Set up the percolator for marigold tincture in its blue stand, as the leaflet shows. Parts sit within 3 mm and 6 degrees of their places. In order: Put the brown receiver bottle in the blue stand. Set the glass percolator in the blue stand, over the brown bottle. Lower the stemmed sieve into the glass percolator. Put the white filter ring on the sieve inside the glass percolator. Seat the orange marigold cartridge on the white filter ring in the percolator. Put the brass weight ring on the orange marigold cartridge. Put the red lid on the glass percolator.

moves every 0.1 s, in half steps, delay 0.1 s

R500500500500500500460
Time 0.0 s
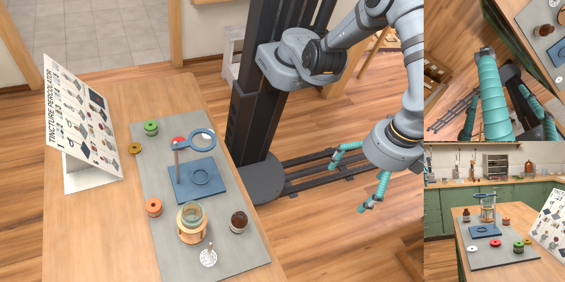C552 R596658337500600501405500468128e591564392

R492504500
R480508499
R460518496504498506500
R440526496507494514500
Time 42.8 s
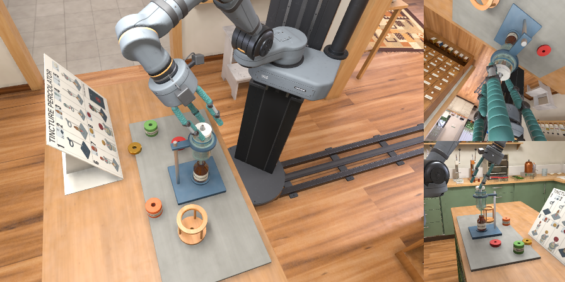C552 R500650376550587501413550499058e503570415

hold
hold
hold
R500500500
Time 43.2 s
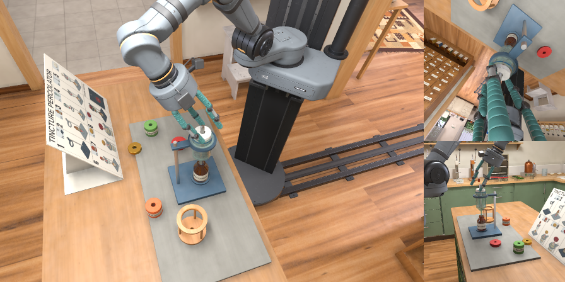C552 R500653376550587501413550499058e503570415

R500500500500500500521
hold
hold
hold
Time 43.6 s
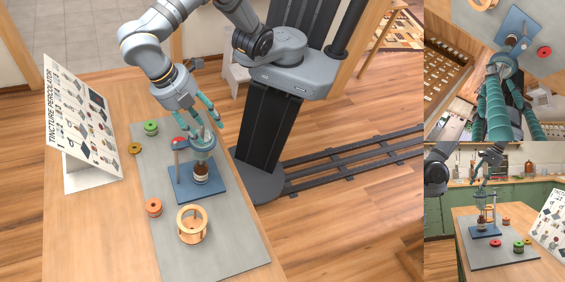C552 R500653376550587501413550499068e503570415

hold
hold
R500498500
R500486500
R500470500
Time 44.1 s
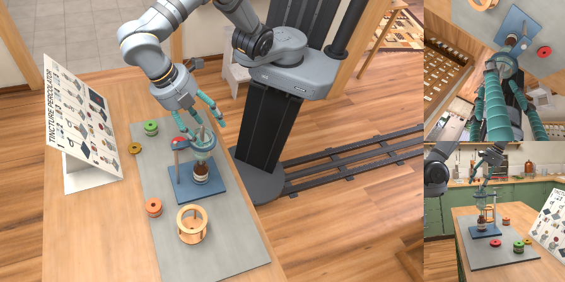C552 R500652376550587501413550499079e503570415

R498458500
R490456496502500500491
R471476485502502502500
R449502474502504506500
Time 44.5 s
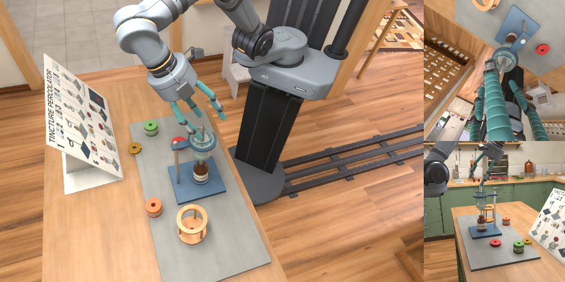C552 R499644375549587501413549499079e504569415

R425526463502508510500
R412542455501512516500
R408552452501514522500
R412556453501516526500
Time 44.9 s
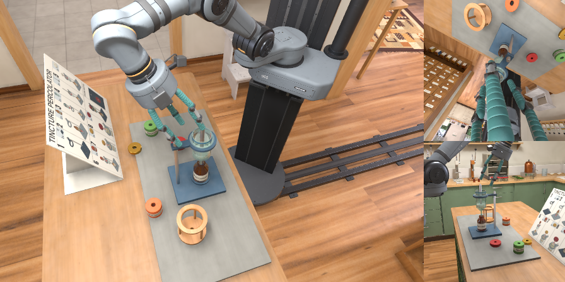C552 R484648368543590500410543505070e496579408

R420564453503518528500
R428576449503518530500
R444588450501520530500
R462596452501520530500
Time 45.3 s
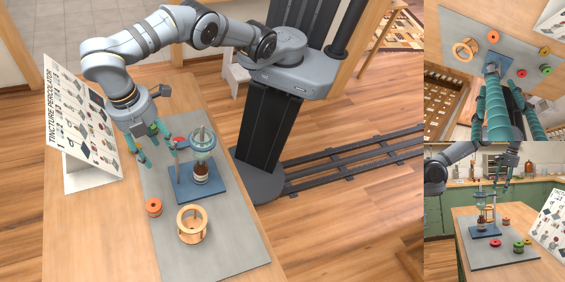C552 R467662358525597499405524518070e492592399

R480600457501518528500e519512477
R492602458501514524500
R495598466499510518500
R499586470498506512500
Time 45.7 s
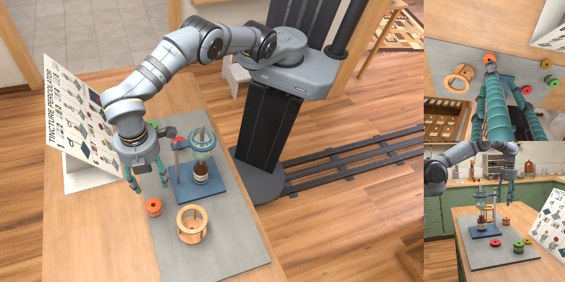C552 R461684349506600500405505530070e495597393

R501564482
R500538492498502504500
R502518498
R502504498500500500500
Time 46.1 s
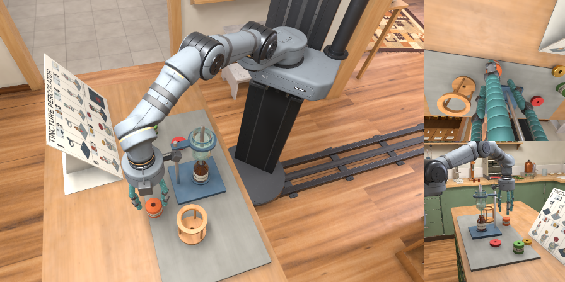C552 R461699345500600500406500533070e495603389

hold
hold
hold
hold
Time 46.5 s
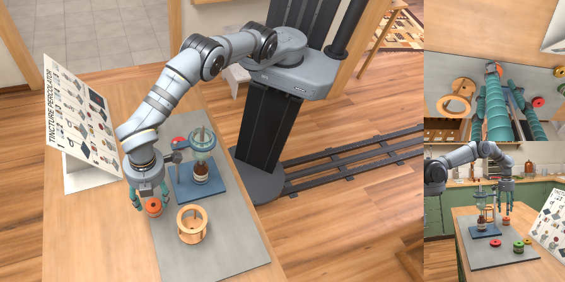C552 R461699345500600500406500533070e496604388

R500514502
R500528502
R498540502
R498546500500498500492
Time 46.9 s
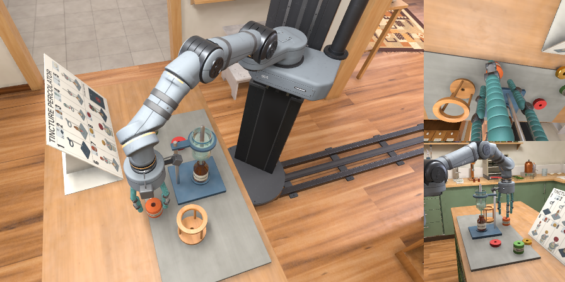C552 R461703345500600500406500533070e495605388

R500538500
R500524500
hold
hold
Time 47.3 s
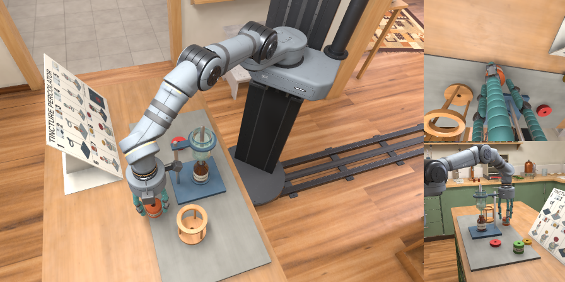C552 R461711346500600500405500533062e494610387

hold
R500500500500500500484
hold
hold
hold
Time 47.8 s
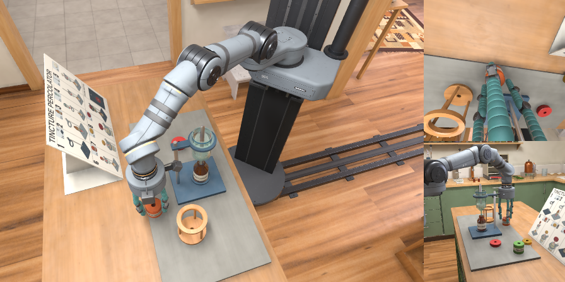C552 R461710346500600500405500533058e494610387

hold
hold
R500500498500500500495
hold
R500500500
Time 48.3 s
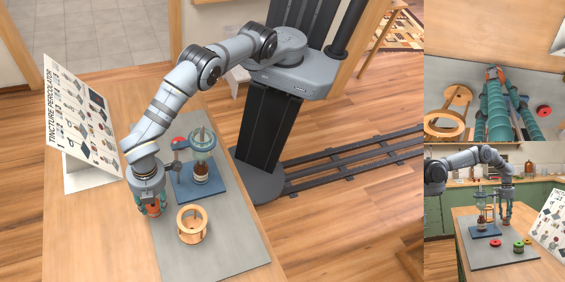C552 R461710345500600500405500533050e494611387

hold
hold
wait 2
R500488500
R500470500
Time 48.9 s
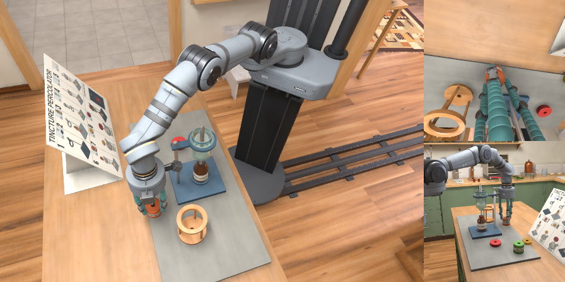C552 R461710345500600500405500533050e494610387

R504440504
R508418506
R510398506
R510392508502500500500
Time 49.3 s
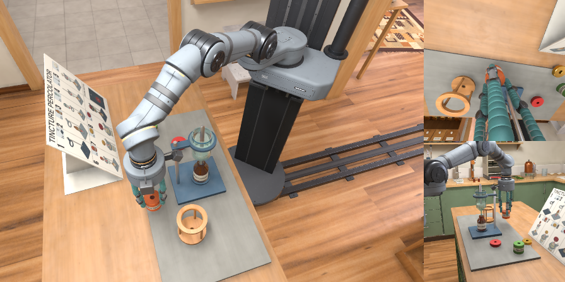C552 R462696346500600499405500533049e496602389

R510390508
R510390508
R510390508
R510390510
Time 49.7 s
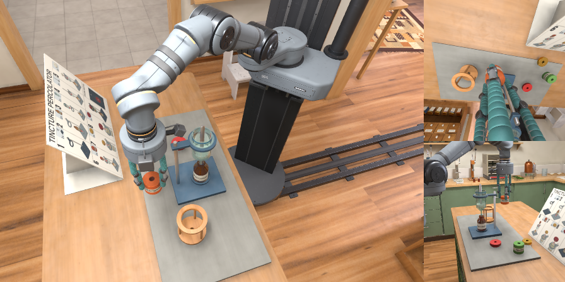C552 R464671347499600499405500532050e500589393

R516390513
R519392517
R527396525
R537404533
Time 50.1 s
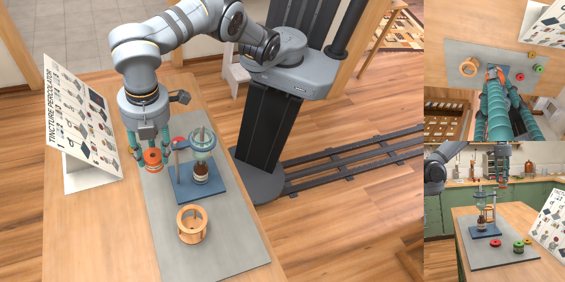C552 R467647350499600499405500533049e504582396

R550422546
R564448555
R574474565
R581498571
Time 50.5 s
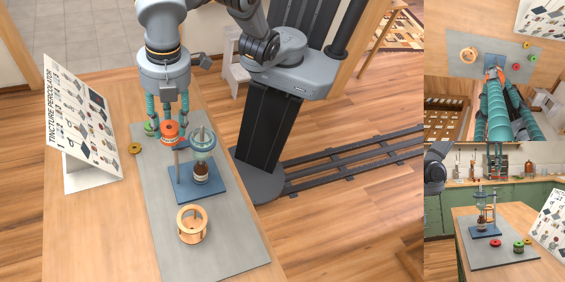C552 R479632360499600499405499533049e513569405

R577514569e553452584
R568522561
R548522542
R529516523
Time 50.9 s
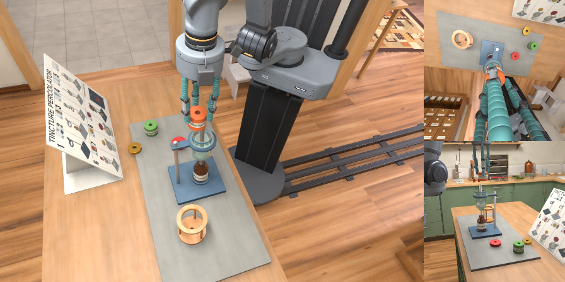C552 R495635374499600499405499533049e526558424

R514510509
hold
hold
hold
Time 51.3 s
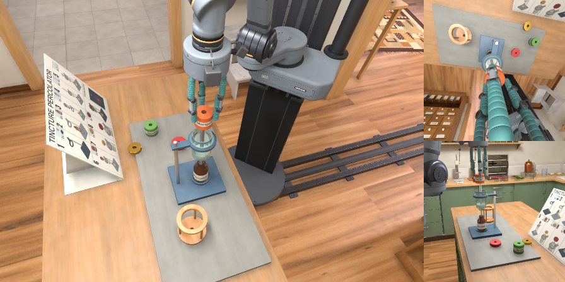C552 R497637376500600500405500533049e528557427

hold
R498506500
R498514498500500498500
R498520498
R498524498
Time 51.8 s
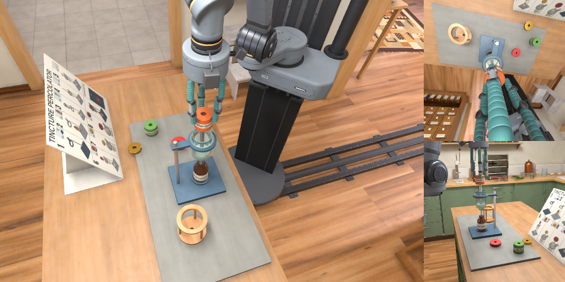C552 R497639376501600500405501533049e527557426

R500530500
R502536500
R500534500
R500528500
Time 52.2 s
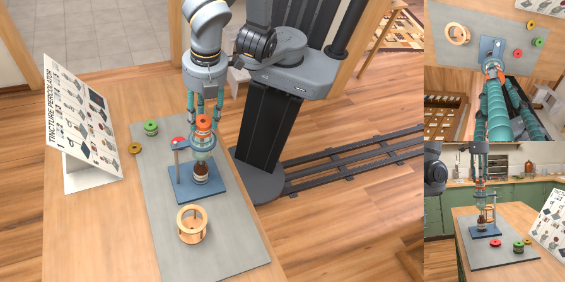C552 R497646376501600500405501533049e526557425

R498528500
R500530500
R500530500
R500526500
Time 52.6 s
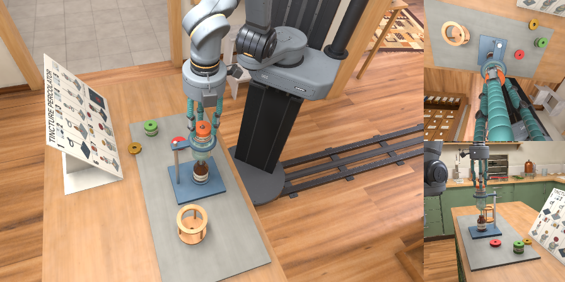C552 R497652376500600500405500533050e526558424

R500516500
hold
hold
R500500502500500500510
R500500500502500500509
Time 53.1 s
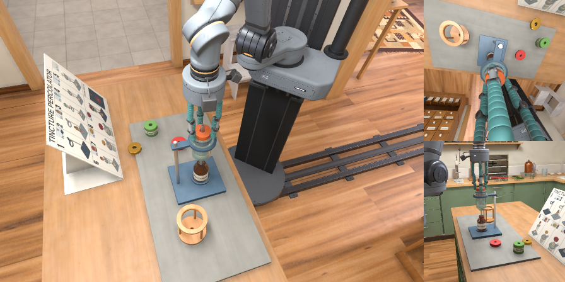C552 R497655376501600500405501533049e525558423

R500500500
hold
R500498500
R500490500
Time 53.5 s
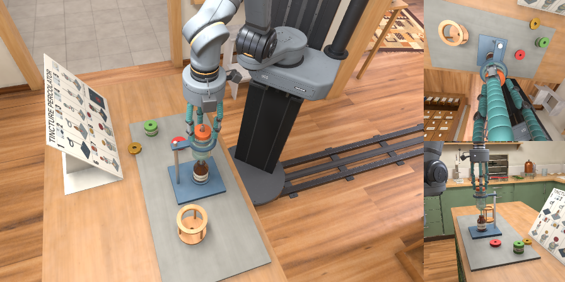C552 R497655376501600501405500533059e525558422

R500482500
R500480500
R500482500
R500488500
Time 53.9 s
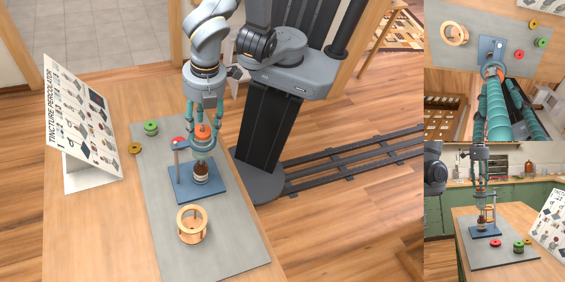C552 R497652376501600501405500533059e525558423

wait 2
R500500500500500500460
R500500500500500500460
R500500500500500500460
hold
